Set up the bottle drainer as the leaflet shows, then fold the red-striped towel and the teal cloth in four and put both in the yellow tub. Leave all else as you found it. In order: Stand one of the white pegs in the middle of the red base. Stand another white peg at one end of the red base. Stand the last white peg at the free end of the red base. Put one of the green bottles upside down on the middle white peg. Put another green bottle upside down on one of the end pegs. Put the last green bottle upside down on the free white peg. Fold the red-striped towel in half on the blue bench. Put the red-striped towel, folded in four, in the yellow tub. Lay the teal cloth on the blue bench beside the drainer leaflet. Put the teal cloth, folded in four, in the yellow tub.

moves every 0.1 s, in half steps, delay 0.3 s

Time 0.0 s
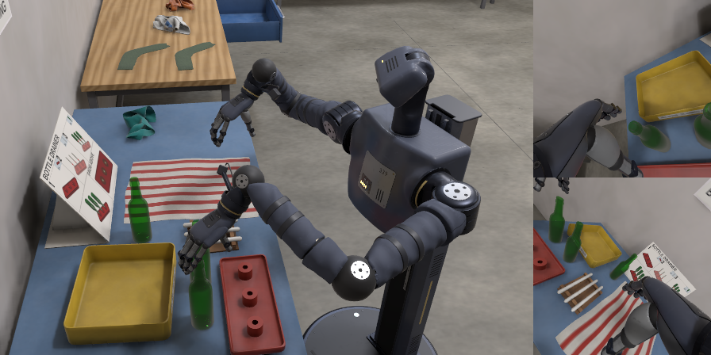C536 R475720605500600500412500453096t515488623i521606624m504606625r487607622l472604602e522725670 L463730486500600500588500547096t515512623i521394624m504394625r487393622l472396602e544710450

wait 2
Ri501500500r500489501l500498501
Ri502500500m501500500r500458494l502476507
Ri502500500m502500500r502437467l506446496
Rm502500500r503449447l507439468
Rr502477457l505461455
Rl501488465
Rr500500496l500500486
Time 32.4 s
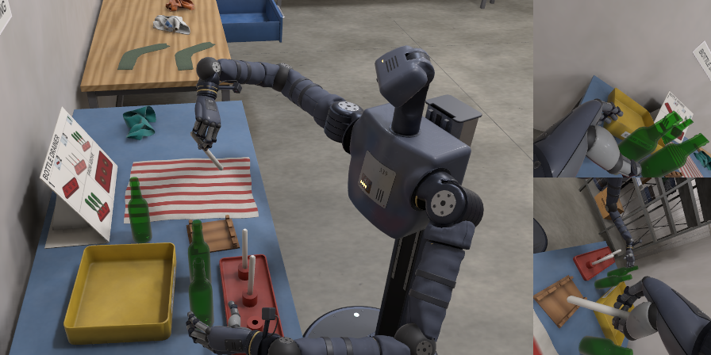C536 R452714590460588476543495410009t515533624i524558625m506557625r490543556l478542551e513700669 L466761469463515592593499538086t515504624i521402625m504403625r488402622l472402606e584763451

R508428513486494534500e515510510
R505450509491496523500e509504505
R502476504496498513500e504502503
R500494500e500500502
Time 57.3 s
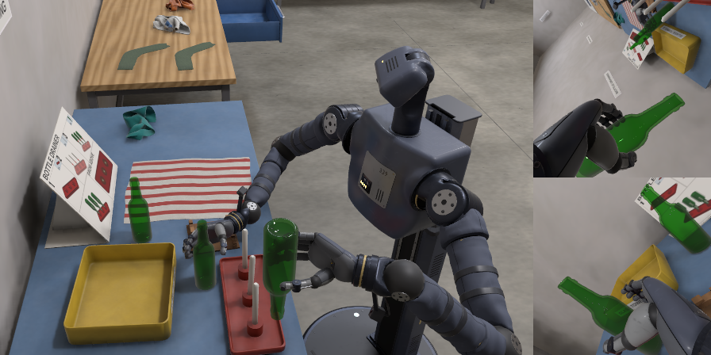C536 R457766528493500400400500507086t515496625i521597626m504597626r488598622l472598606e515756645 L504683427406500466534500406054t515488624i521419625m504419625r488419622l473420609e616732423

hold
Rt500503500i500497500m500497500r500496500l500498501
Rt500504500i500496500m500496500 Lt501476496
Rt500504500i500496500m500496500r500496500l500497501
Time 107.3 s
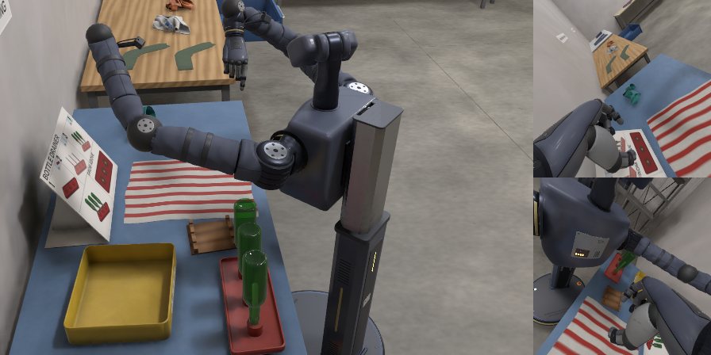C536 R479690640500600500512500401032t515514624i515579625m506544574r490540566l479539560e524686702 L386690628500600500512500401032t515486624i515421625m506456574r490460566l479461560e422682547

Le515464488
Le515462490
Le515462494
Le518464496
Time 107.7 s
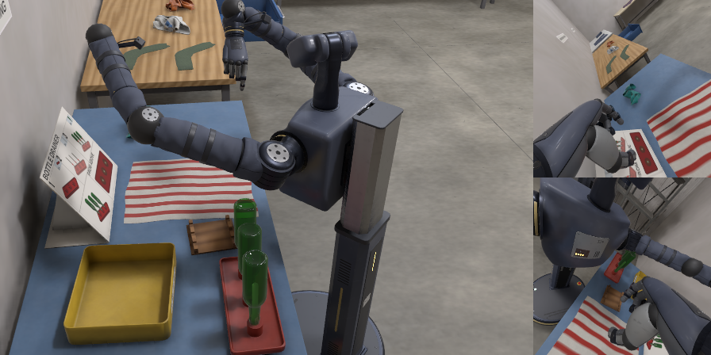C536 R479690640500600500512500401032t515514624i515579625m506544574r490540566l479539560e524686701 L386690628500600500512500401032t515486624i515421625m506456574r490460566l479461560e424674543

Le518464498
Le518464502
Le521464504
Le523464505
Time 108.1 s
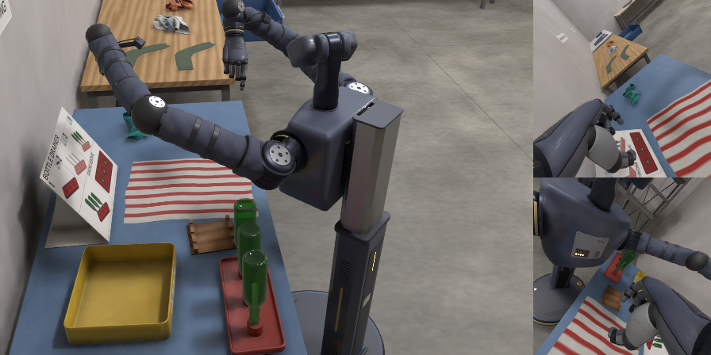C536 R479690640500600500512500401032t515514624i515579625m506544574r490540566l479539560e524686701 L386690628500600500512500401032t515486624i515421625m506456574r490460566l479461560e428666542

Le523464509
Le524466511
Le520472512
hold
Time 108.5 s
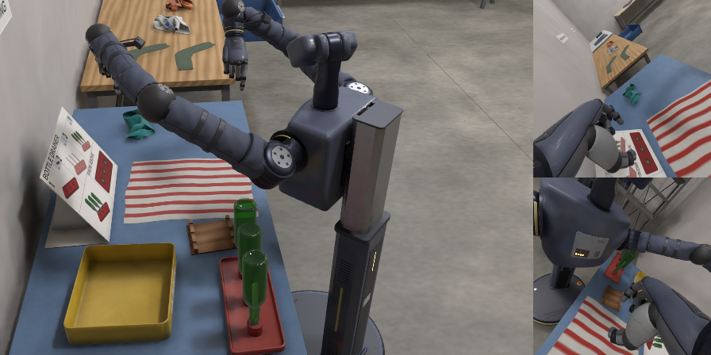C536 R479690640500600500512500401032t515514624i515579625m506544574r490540566l479539560e524686701 L386690628500600500512500401032t515486624i515421625m506456574r490460566l479461560e433658542

hold
hold
R500520500 L500520500
R502542502 L502544502e484522484
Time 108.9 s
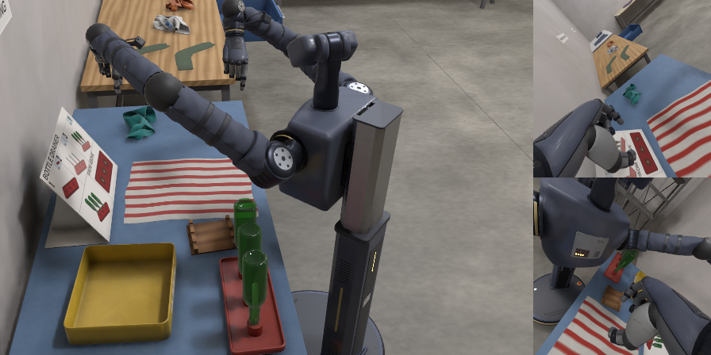C536 R479690640500600500512500401032t515514624i515579625m506544574r490540566l479539560e524686701 L386690628500600500513500401032t515486624i515421625m506456574r490460566l479461560e436652544

R502564502 L502566504e471540477
R502580502 L501580506e467552476
R500586502 L500586504500502500500e465558478
R502586504 L502586504e467562480
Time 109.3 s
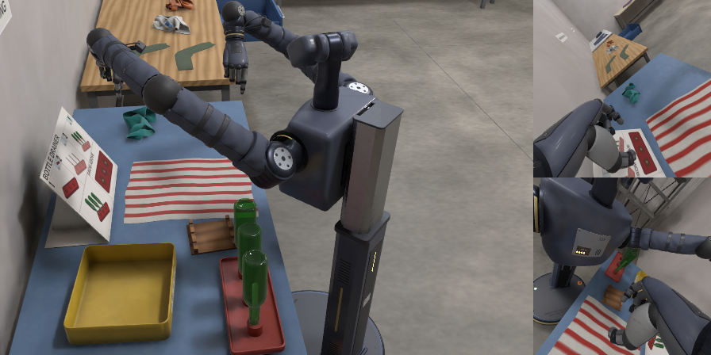C536 R479695640500600500512500401032t515514624i515579625m506544574r490540566l479539560e525689703 L386695628500600500513500401032t515486624i515421625m506456574r490460566l479461560e435654543

R504586503 L502586504e470562484
R504586501500502500500 L502586504e478552489
R502586502 L502586504e485540494
R502586504 L502586504e488534499
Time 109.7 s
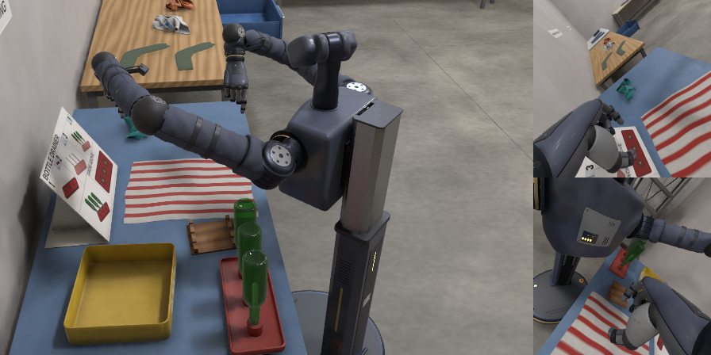C536 R479713640500600500512500401032t515514624i515579625m506544574r490540566l479539560e529700706 L386713629500600499512499401032t515486624i515421625m506456574r490460566l479461560e428667538

R504586501 L503586506e488532503
R504586501 L502588504e489534505
R502584504 L502588504500502500500e489536509
R502586504 L500586504e491536509
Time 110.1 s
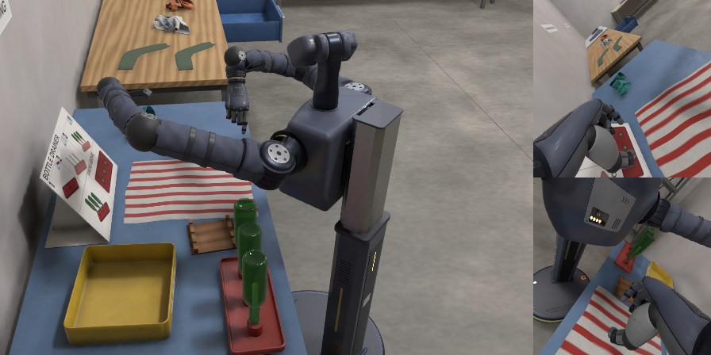C536 R480732641500600501511501401032t515514624i515579625m506544574r490540566l479539560e533710708 L387732630500600500512500401032t515486624i515421625m506456574r490460566l479461560e424676536

R502586502 L501586506e491540511
R502586502 L502588504e492540513
R502586502500502500500 L502586504e494540513
R502584502 L502584504e494542515
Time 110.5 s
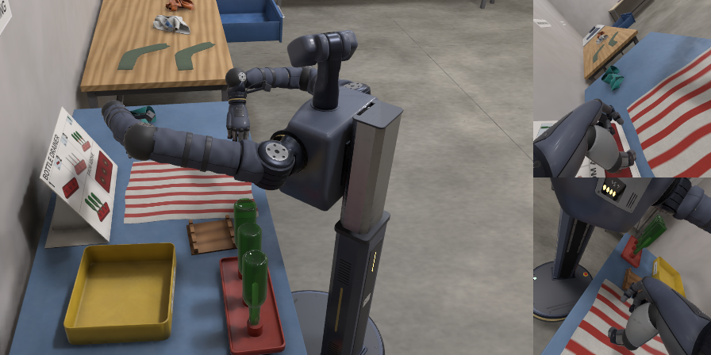C536 R480752641500600500511500401032t515514624i515579625m506544574r490540566l479539560e537720708 L387752631500600499511499401032t515486624i515421625m506456574r490460566l479461560e421684538

R502582504 L502582504502502502500e494546517
R504578503 L500578504e496546517
R502564502 L500564502500500500500
R500548500 L500548502
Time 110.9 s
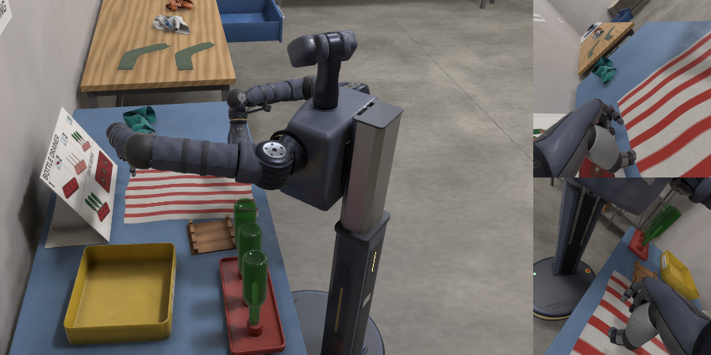C536 R481771642501600500510500401032t515514624i515579625m506544574r490540566l479539560e541729707 L388771632501600499511499401032t515486624i515421625m506456574r490460566l479461560e419694542

R502540498 L502540500
R502536498 L502536498
R500520500 L500522500
R500506500
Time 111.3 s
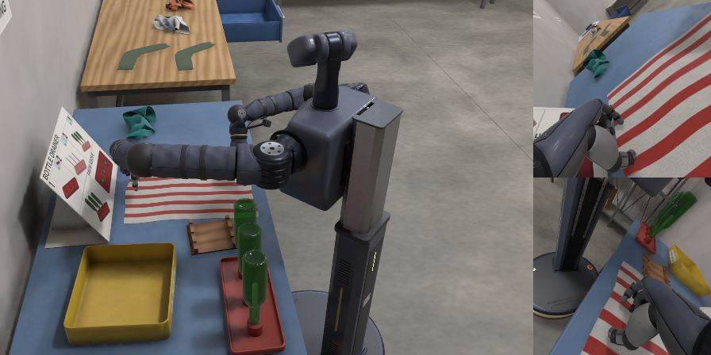C536 R481785642501600500510500401032t515514624i515579625m506544574r490540566l479539560e543735705 L388785633500600500510500400032t515486624i515421625m506456574r490460566l479461560e419702545

Ri500501501
Rt500505501i500497501 Lt500495500i500504500
Ri500496500 Li500505500
Rt500505500i500495500 Lt500494500
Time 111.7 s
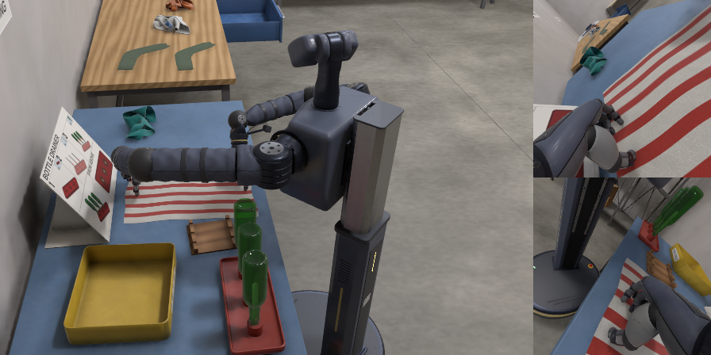C536 R481790642500600500510500401032t515514624i515578625m506544574r490540566l479539560e543737705 L388790633500600500510500400032t515486624i515422625m506456574r490460566l479461560e419706545

Rt500505500i500495500 Li500504500
Rt500505500i500496500 Lt500496500i500504500
Rt500505500i500495500
Rt500505500i500495500 Lt500497500i500504500
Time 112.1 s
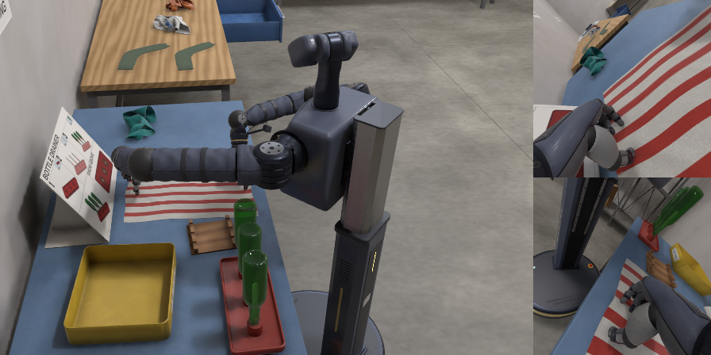C536 R481789642500600501510501400029t515516625i515575625m506544574r490540566l479539560e543737705 L388790633500600500510500400026t515482624i515425625m506456574r490460566l479461560e419706546

Rt500506500i500495500 Lt500496500i500504500
Ri500494500 Li500504500
Rt500506500i500494500 Lt500496500i500504500
Rt500506500i500494500 Lt500496500i500504500
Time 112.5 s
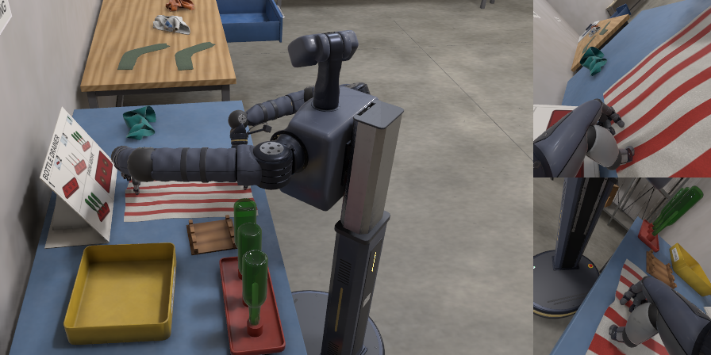C536 R481789642500600501510501401024t515519625i515572626m506544574r490540566l479539560e543737705 L388790633500600500510500400022t515479624i515428625m506456574r490460566l479461560e419706546

Rt500506500i500493500 Li500504500
Rt501507499i501492499 Lt500496500i500505500
Rt500507499i501491499 Lt500496500i500505500
Rt500506499i501491499 Lt500496500i500505500
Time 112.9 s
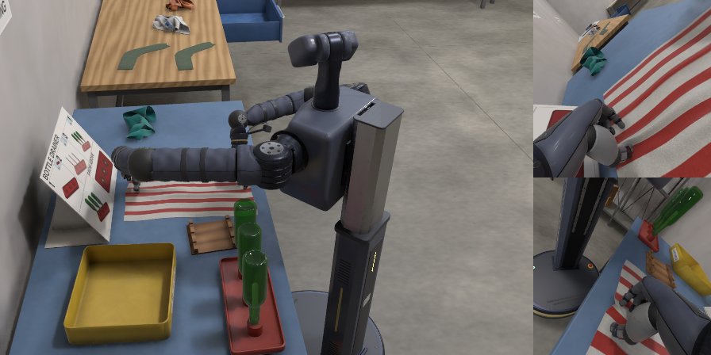C536 R481789642500600500510500401018t515523625i515569626m506544574r490540566l479539560e543737705 L388790633500600500510501400017t515475624i515431625m506456574r490460566l479461560e419706546

Lt500496500i500505500
Rt501504500i501494500 Lt500496500i501506500
Ri501493500 Li501506500
Rt500504500i501493499 Lt500496500i501506500
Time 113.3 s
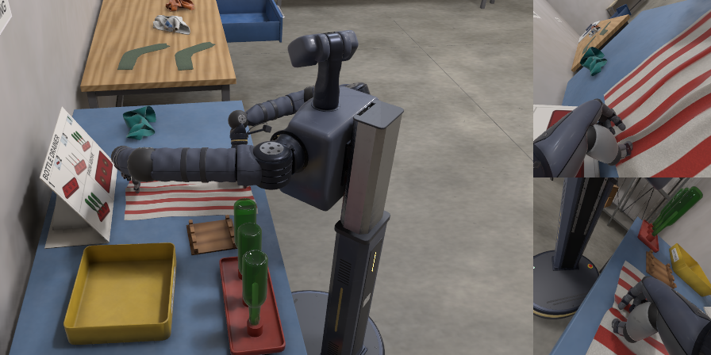C536 R481789642500600500510500401008t515529624i515562626m506544574r490540566l479539560e543737705 L388790633500600501510501400010t515471624i515435626m506456574r490460566l479461560e419706545

Rt500504500i501491499 Lt500496500i501506500
Rt500504500i501491499 Lt500496500i501506500
Rt500505500i501492498 Lt500496500i501506500
Rt500505500i501492498 Lt500495500i501507499
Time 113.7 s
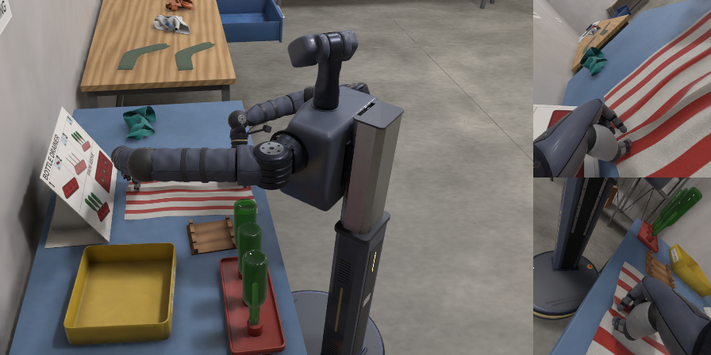C536 R481789641500600500510500401003t515533624i516558626m506544574r490540566l479539560e543737705 L388789633500600501510501400003t515467624i516441626m506456574r490460566l479461560e419706545

Rt500505500 Lt500494500i501508498
R500508502t500500499 Lt499493500i500504499
Rt500507498i501493498 Lt500492498i501510497r500500499
Rt502517494i503484493m500500498r500500498l500500498 Lt501481493i503521492m500500497r500500497l500500498
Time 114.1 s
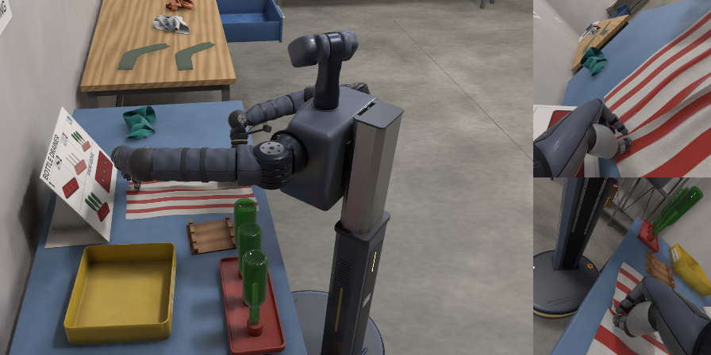C536 R481789642500600500510500400000t515536625i516552626m506544574r490540566l479539560e543737705 L388789633500600501510501400000t516465625i516445627m506456574r490460566l479461560e419706545

Rt503526490i505476488m500500497r500500497l501500497 Lt503473488i506530486
Rt503528489i505474487m500500497 Lt503471487i505530485m500500497r500500497l500500497
Rm500500497r500500497l501501497 Lm500500497r500500497
Rm500500497r500500497 Lm500500497r500500497l501499498
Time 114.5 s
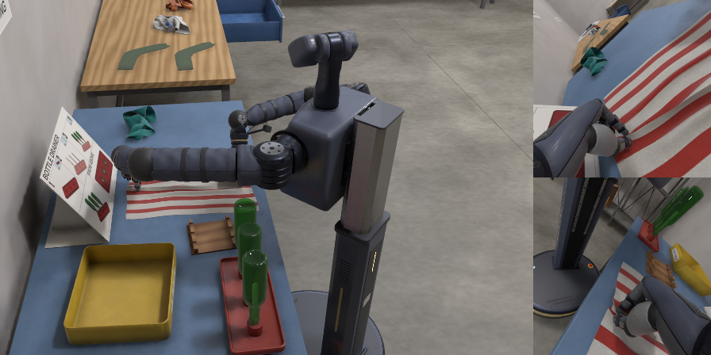C536 R481789642500600501510501401000t515537624i517551626m506544573r490540565l478539559e543737705 L388789633500600500510500400000t515463625i519448626m506456573r490460565l479461559e419706546

Rm500500497l500500498 Li505527486m500500497r500500497l501499498
Rm500500497r500500497l500500498 Lm500500497r500500497l501499498
R500506500m500500497l500500498 L498506496m500500497l500500498
R501492490m500500497r500501497l500501498 L498494486m500500497r500499497l500500498
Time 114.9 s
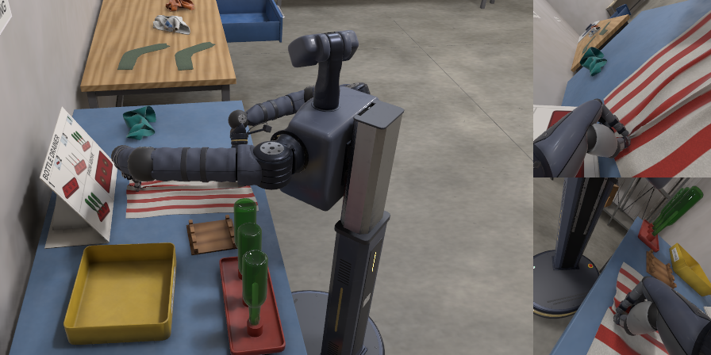C536 R481789642500600500510501401000t515539624i517552626m506544569r490540561l479540555e543737705 L388789633500600500510500400000t514462625i517449625m506456569r490460561l479460556e419706546

R503474475m500500497l500501498 L499476472m500500497l500500498
R503452457r500501498e494494503 L503452455l500499498e500458454
R505436445m500501498r500501498l500501498e471482497 L505434445m500499498r499499499e505448439
R506430437 L507430439r499499499e510450432
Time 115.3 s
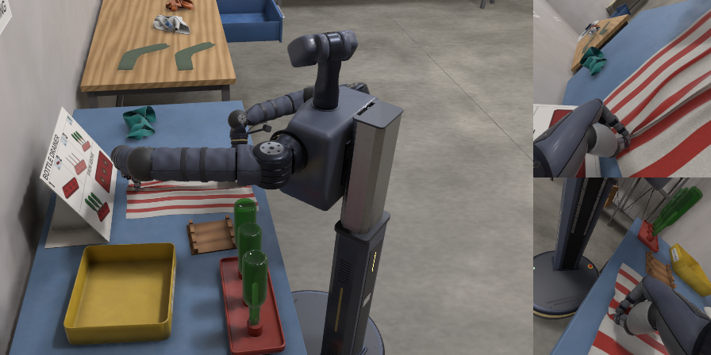C536 R481788641500600500510500400000t515539624i517552626m506544565r490540558l478540553e543737705 L388788631500600500510500400000t514462625i517449625m506456565r490459558l479460553e419705544

R506432433498500500500t503525489r500501499 L506432435l500499499e515468422
R505436429i505472486r499502500 L507436427498500498500r500499499e518486415
R507438423496500499500 L506438421496500499500e524486414
R508442416 L508440416r500499499e530484416
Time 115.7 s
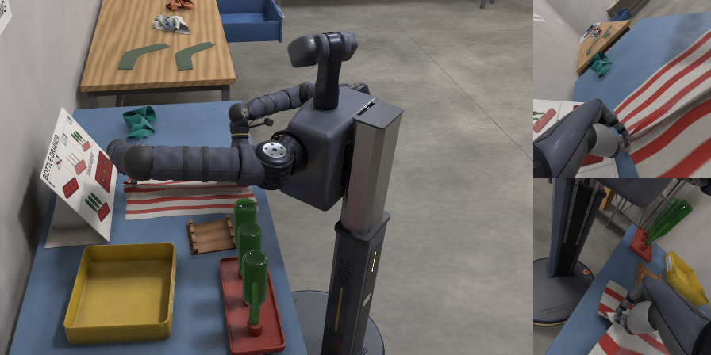C536 R483774628500600501510501401000t514541624i517552626m506545563r490542556l478542551e536733704 L389774619499600500510500400000t514462625i517449625m506455563r490458557l478459552e420695532

R510446414496500500500 L508444414496500499500e533488421
R510448414496500500500 L507446412
R508448416 L508448414496500499500
R507454425496500499500 L507454425494502499500
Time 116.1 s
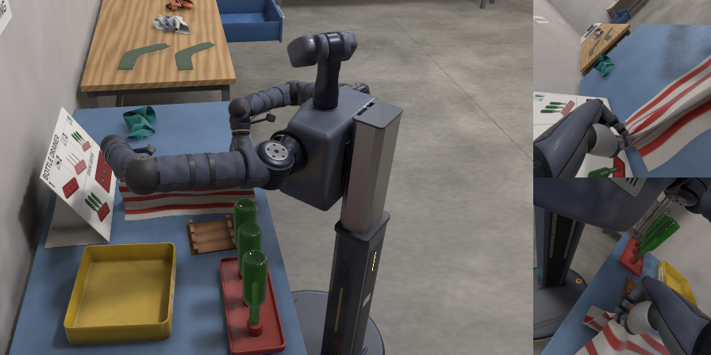C536 R484761611501600498510498401000t513541624i517552626m506545563r489543556l478542551e525729699 L391761601500600499510499401000t514462625i517449625m506455563r490457556l478458551e426691513

R505466445494500499500 L505464445494502499500
R500494496494500501500 L501494494494500499500
R496522547494500501500 L497522545494500499500
R495540577 L493538575494500499500
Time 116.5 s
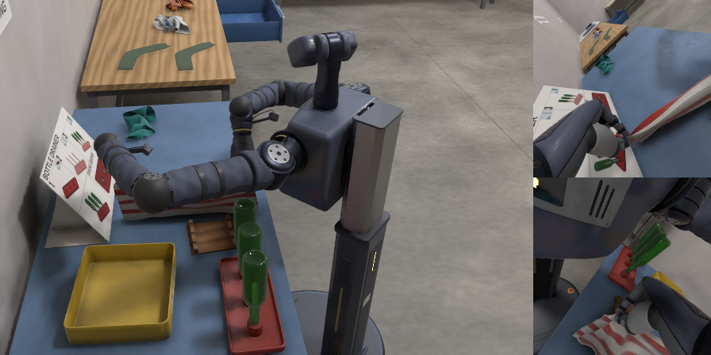C536 R486750593501600496510496401000t512541624i517551626m506545563r489543556l478542551e511724690 L393750584500600496510496401000t514462625i517449625m506455563r490457555l478458551e434692497

R494546583496500499500 L492544584e461482579
R494550581496500499500 L492548582496500500500
R493550577496500500500 L493550577494500501500
R494552579496500500500 L493552577
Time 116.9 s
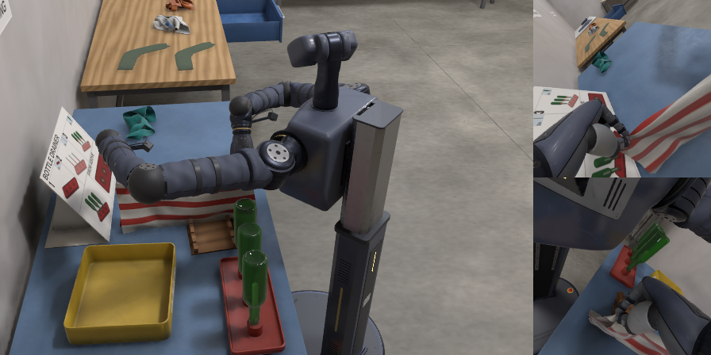C536 R485755603501600492510492401000t512542624i517551626m506545563r489543556l478542551e517728694 L392756594501600492510492401000t514462625i517449625m506455563r490457555l478458551e430690503

R494552581494500499500 L494552579496500500500
R492552580494500499500 L494552579494500501500
R491552578496500499500 L494550579494500501500t504473488
R494550579496500500500 L491546578496498500500e494524595
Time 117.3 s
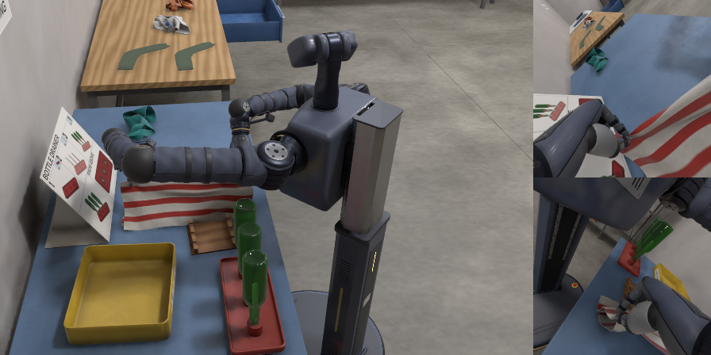C536 R484767621501599488510488401000t511542624i517551626m506545563r489543556l478542551e532733702 L390767611502599488510488401000t514462625i517449626m506455563r490457555l478458551e423690523

R494546579496500500500 L491546578496500500500
R493540577 L493538577498500502500
R493534573 L495534573
R495526571500500500500 L493526571
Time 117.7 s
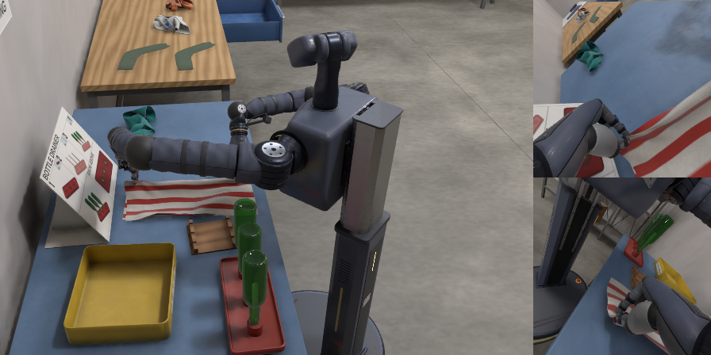C536 R482778638502599484510484402000t511541624i517551625m506545563r489543556l478542551e543737705 L388778628502599483510483402000t514461624i517448626m506455563r490457555l478458551e419695544

R494522569 L492522569
R495516561 L495516561
R496512547 L496512547
R497506525 L497506523
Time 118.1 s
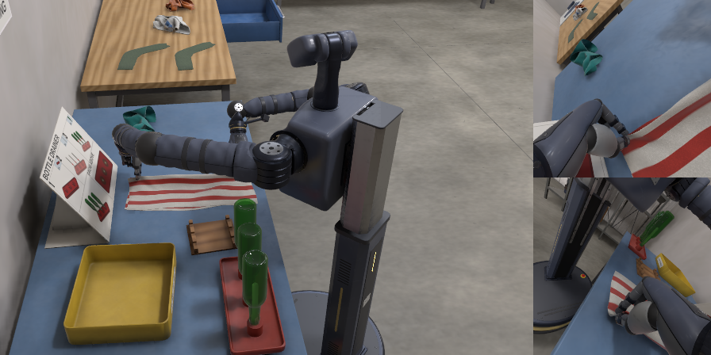C536 R480785654502598483510482402000t511541624i517551625m506545563r489543556l478542551e548738706 L387785645502599483510483402000t513461624i517448626m506455563r490457555l478458551e421704563

L499502504
hold
hold
hold
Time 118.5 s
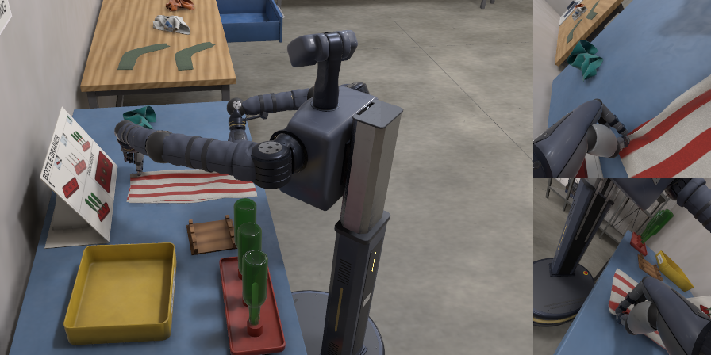C536 R479787663502598482510482402000t511541624i517551625m506545563r489543556l478542551e549737706 L386787653502599483510483402000t513460624i517448626m506455563r490457555l478458551e426710575

Rt506518492i503479490m500500501l500500501 L500498500498500500500t504479491i504523489m500500501r500500501l500501501
Rt505502498i500497497m500499505r500498504l501498502 Lt503495497i501505497m500501505r500500503l500500503
Rt504485501i498515500m500501507r501498507l501498504 L500500500t502512500i499486500m500500506r500502508l501502507
Rt504481501i497522501m500499509r501498508l501498507 Lt502518500i498478500m500502508r500502506l501502507
